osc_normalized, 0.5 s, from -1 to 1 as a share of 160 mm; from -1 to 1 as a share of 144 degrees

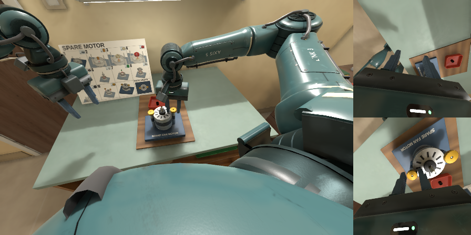R 402 -195 126, 1 -1 -100, 59 81 0, 32. L 476 83 211, 0 0 -100, 57 -82 0, 59. Base. Head -29 50. Camera 97 -38 480, 56 -32 -76, -49 -87 0

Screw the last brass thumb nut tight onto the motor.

[-0.002, -0.001, -0.001, -0.004, 0.003, 0.443, 0.41, 0.000, 0.000, 0.000, 0.000, 0.000, 0.000, -0.07, 0.000, 0.000, 0.000, 0.000, 0.000]
